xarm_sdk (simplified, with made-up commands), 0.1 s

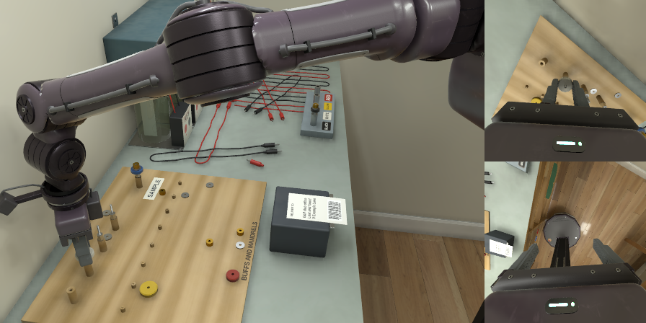R 300 -67 323, 0 0 -100, 0 -100 0, 110. L 205 731 69, 0 0 -100, 100 8 0, 28. Base. Camera -377 631 635, 78 -25 -58, -30 -95 1
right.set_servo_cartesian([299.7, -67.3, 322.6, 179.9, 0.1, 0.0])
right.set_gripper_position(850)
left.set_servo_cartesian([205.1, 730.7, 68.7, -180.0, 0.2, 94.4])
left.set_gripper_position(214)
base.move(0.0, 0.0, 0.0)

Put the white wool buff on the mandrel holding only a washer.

right.set_servo_cartesian([299.8, -67.3, 322.6, 179.9, 0.0, 0.0])
left.set_servo_cartesian([205.8, 730.6, 65.3, -180.0, 0.2, 94.4])
left.set_gripper_position(7)
base.move(0.1, 0.0, 0.0)
